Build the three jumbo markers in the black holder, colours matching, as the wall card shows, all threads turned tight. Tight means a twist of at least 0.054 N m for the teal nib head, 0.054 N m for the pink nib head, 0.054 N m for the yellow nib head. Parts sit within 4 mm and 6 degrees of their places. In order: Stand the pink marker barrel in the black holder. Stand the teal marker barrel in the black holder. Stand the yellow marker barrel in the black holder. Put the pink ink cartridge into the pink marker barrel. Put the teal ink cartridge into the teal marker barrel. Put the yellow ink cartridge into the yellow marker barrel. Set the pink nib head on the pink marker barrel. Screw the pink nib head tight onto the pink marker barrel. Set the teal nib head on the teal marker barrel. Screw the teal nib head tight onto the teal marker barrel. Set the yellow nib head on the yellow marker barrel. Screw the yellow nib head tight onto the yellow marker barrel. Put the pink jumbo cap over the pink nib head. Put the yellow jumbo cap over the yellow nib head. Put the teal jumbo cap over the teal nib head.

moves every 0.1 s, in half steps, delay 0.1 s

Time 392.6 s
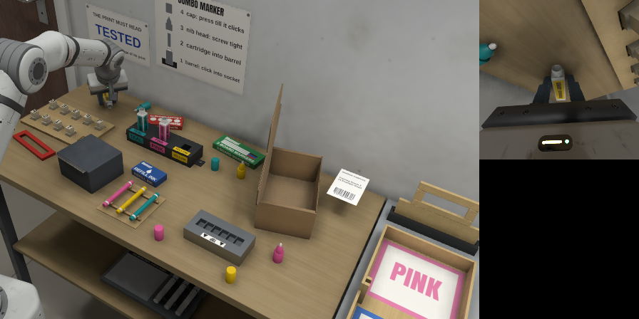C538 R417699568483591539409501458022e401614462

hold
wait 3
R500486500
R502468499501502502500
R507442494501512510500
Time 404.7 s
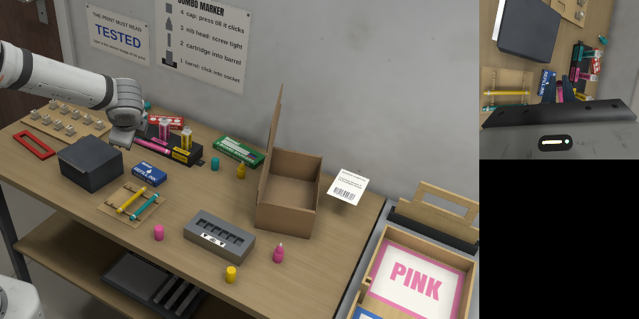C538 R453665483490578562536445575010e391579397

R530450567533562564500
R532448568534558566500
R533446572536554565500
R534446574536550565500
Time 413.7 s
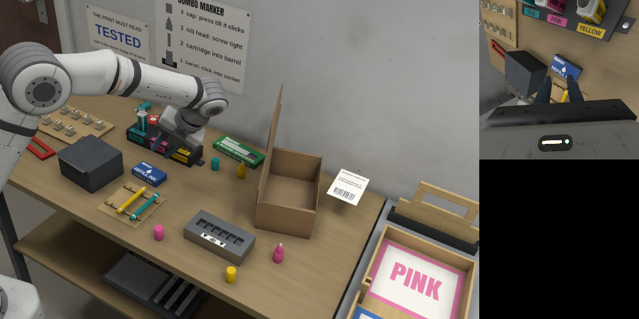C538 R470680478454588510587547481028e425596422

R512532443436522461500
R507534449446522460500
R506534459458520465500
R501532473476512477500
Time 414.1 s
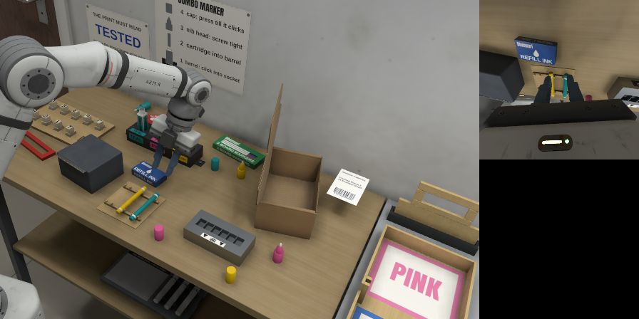C538 R472686467476594476588511454028e421595426

R498526484489504488500
R498514492497502495500
hold
hold
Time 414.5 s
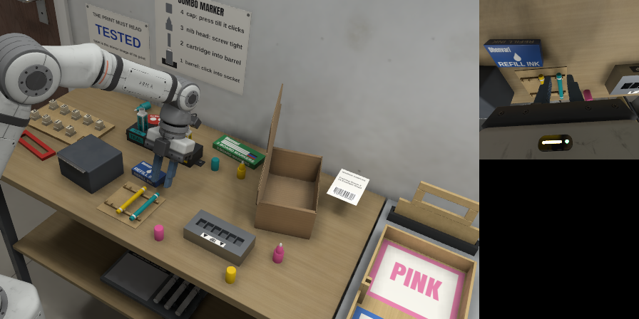C538 R472691464483594469586499450028e420595426

hold
R497510497
R497520495
R494530491
R493534489
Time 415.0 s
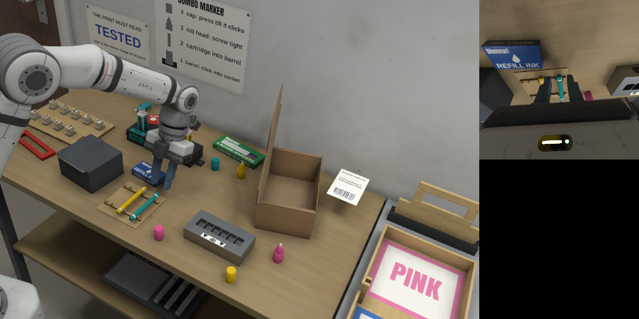C538 R472693464483594469586500450028e421595426

R493532489
R496524493
R499512496
R499504498
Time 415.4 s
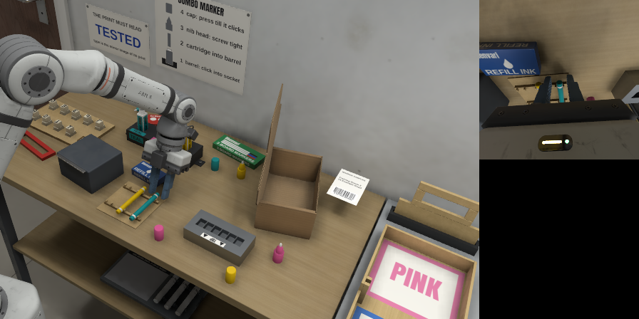C538 R470699462483594469586500450028e421596427

hold
R500500500500500500472
hold
hold
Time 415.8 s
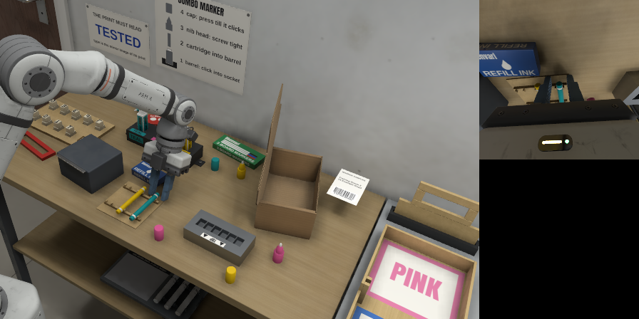C538 R470699462483594469586500450019e422596427

hold
hold
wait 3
R500486500
R499468502502498501500
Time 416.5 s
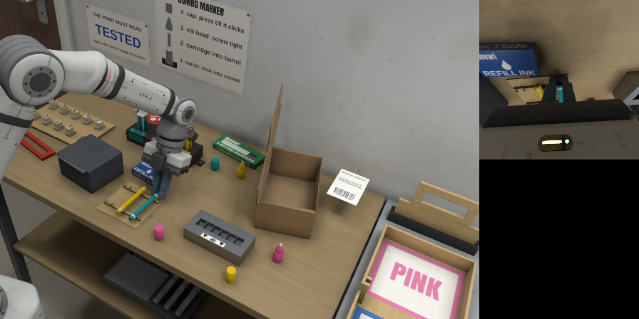C538 R470699462483594469587500450010e421596427

R495442512512494507500
R490422525524490514500
R483412546542484520500
R477412564558478524500
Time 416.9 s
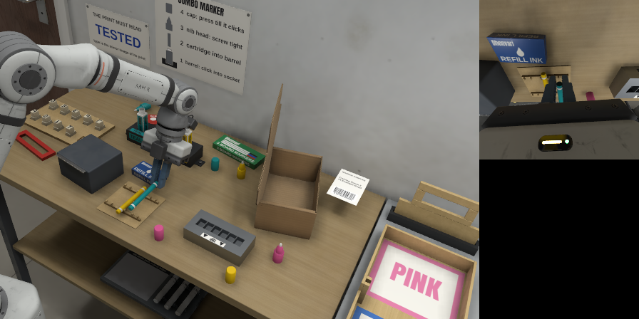C538 R469687465478595480589511455010e417591421

R474418575570476521500
R475426579576478515500
R474430581578480507500
R476430581581484500500
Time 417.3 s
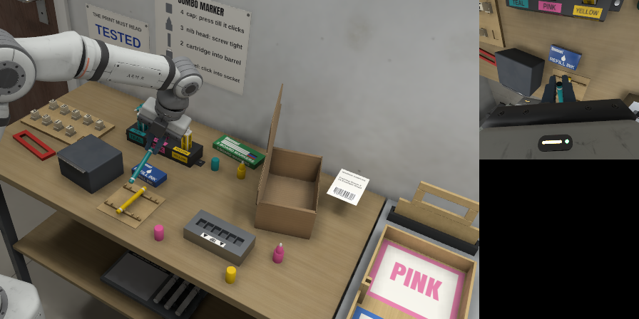C538 R464670481467592521591537483010e413587414

R477430585579488492500
R477432587579494486500
R477434593575502478500
R477434595570510474500
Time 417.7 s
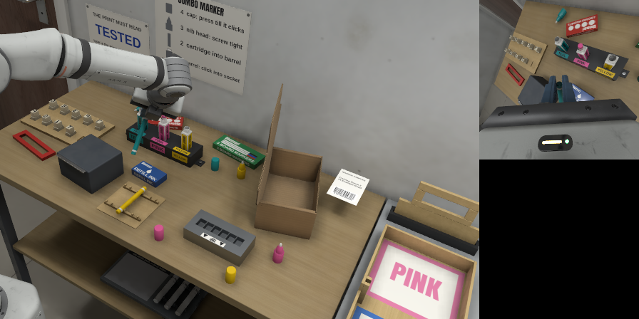C538 R459654501472567569595529512010e405583408

R476436599560516470500
R475446602552518470500
R476472591539518473500
R480500573524516481500
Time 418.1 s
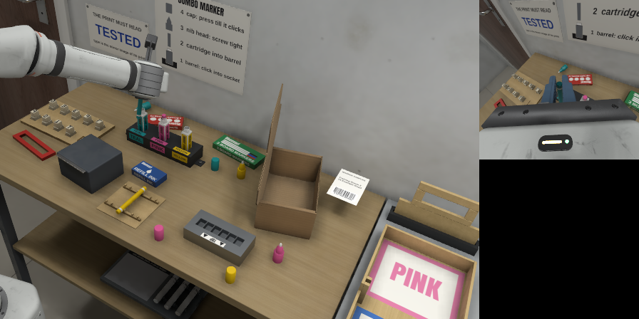C538 R455644518489543589599507509010e398581407

R488520542512512491500
R494528518505506497500
R501520502
hold
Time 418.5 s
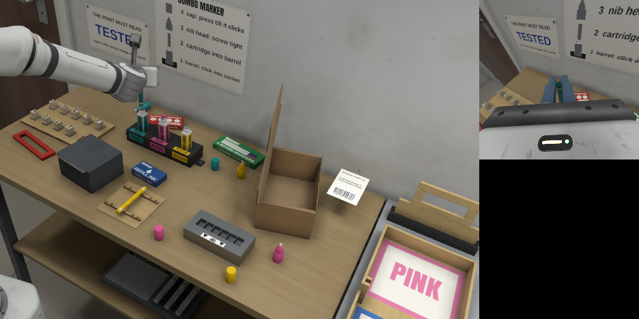C538 R453647526498536593600499502010e399582410

hold
hold
R498504501499500498500
R498508501
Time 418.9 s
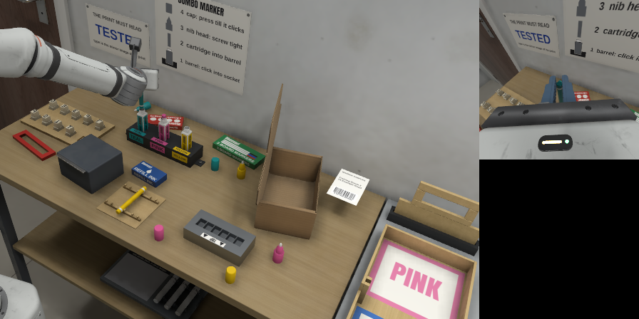C538 R453648526498536593600499502010e399582410

R500512500
R500516500
R500524500
R500534500
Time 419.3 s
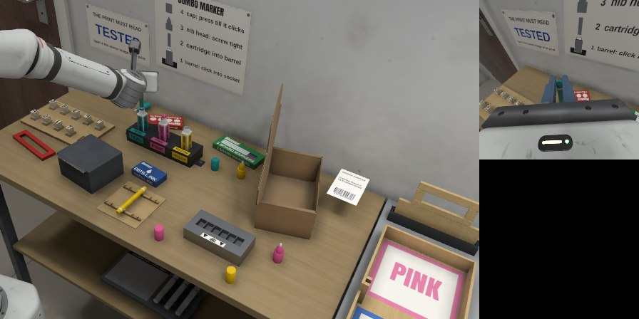C538 R452650526499536593600499502010e400582411

R500556500
R501572502496500501500
R501576502
R501578502
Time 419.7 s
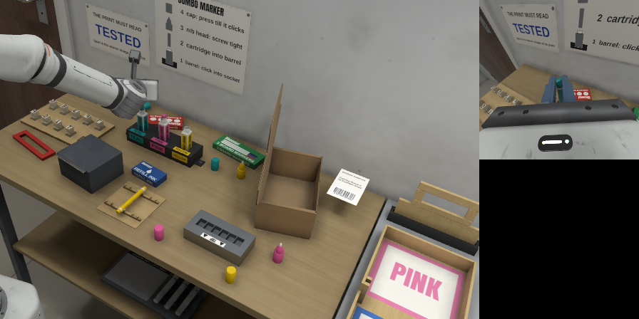C538 R452658526499534594600498502011e403584415

R501578502
R500572500
R500566500492500500500
R501558502
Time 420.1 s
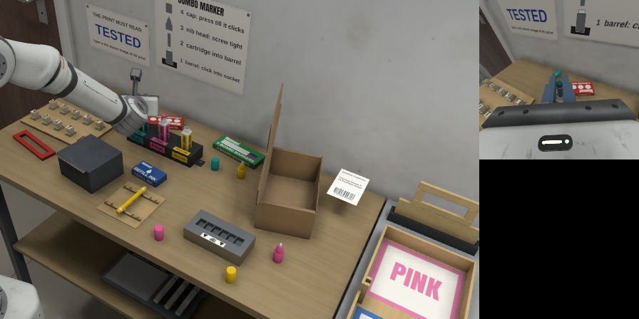C538 R452669526498534594600498502011e407587420

R499546502490500501500
R499536502
hold
R501528502
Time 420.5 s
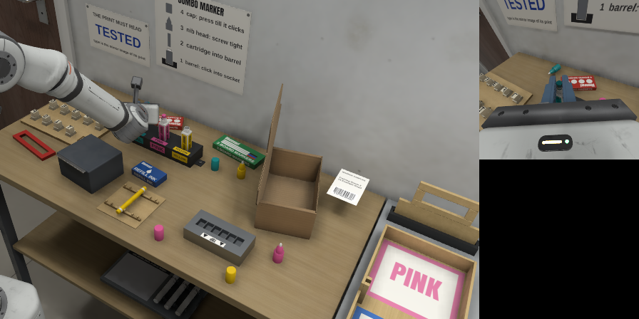C538 R452673526498536593600498502010e409588422

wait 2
R500518500496500501500
R500508500498500501518
R500506500498500501500
hold
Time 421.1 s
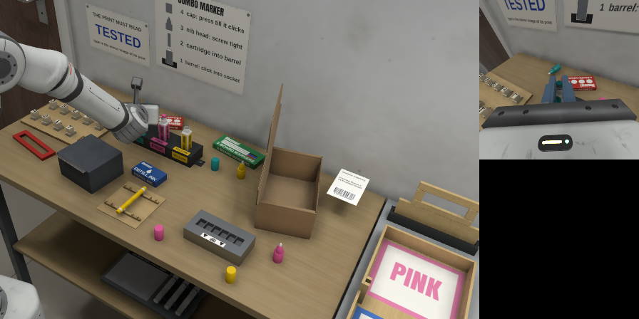C538 R452673526498536593600499502010e408588421

hold
hold
hold
hold
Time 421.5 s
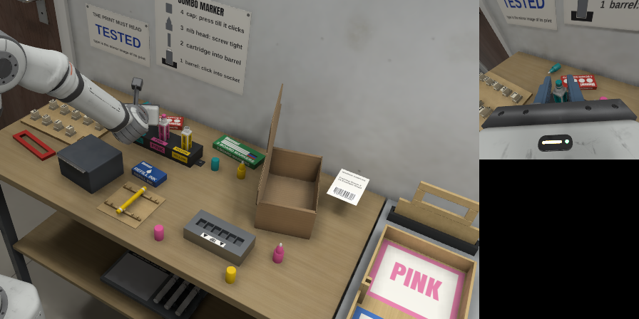C538 R452674526498536593600499502028e409588421

hold
R499492490
R500486477501500502500
R502480460498492509500
R503484448492484517500
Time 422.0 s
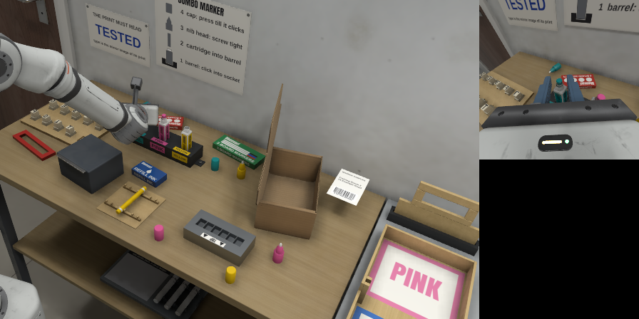C538 R452671522496537593600501504028e408587418

R504494437480476526500
R504510429468470535500
R508520426454470537500
R510526425441472536500
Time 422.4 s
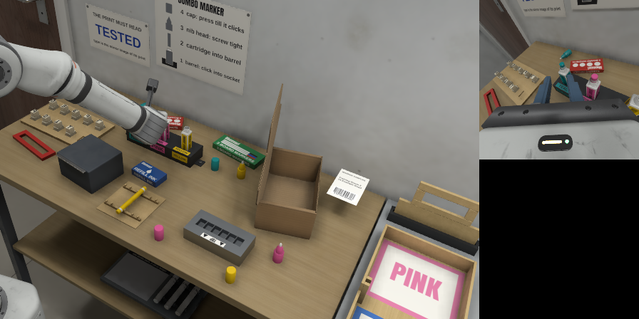C538 R453672508470551581595525520028e412587414

R510526427431482528500
R513528431425490520500
R515524432422500510500
R518524433420506502500
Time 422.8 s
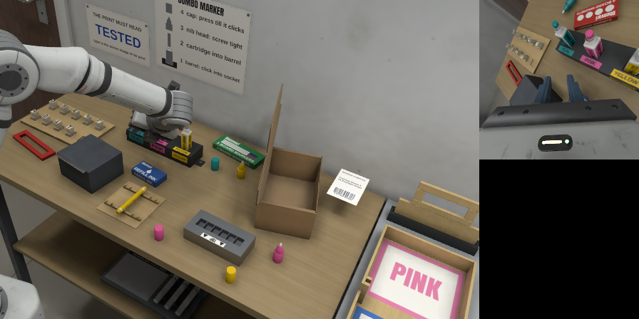C538 R456677493455577545588547507028e417589417

R518524435421514492500
R521522437423520481500
R522522434427526474500
R523524436434528468500
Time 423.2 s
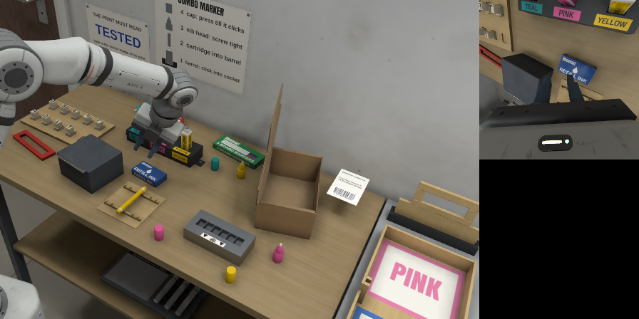C538 R460682480467594504590533472028e415590421

R518530442443526465500
R512532451456524466500
R507532469473516476500
R500528485487506489500
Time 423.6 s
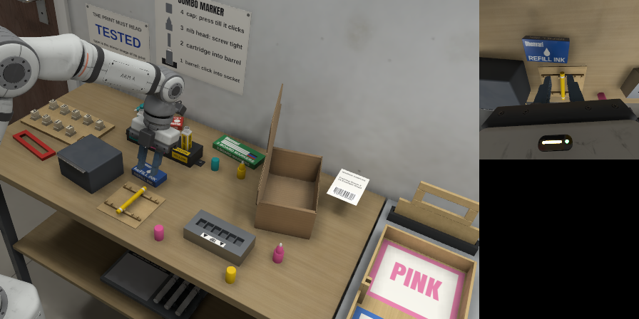C538 R463688470486597478587502451028e413590423

R498518494
R499506498499500498500
R500500500
hold
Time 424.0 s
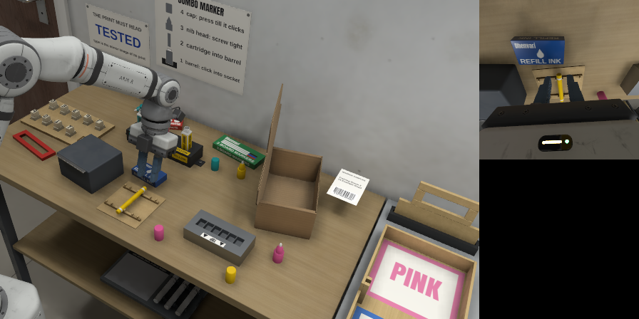C538 R463690469487596477587499450028e413591424

hold
hold
R497508497
R497520495
